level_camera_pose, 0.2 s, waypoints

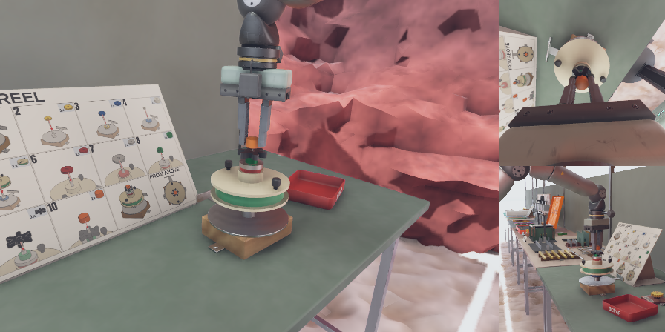R 14 140 556, 0 100 0, 95 0 -30, 24. Camera 333, 2 32 95, 100 -6 0
R504535389500600500595500470024

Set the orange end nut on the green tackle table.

R503535389500600500599500517000
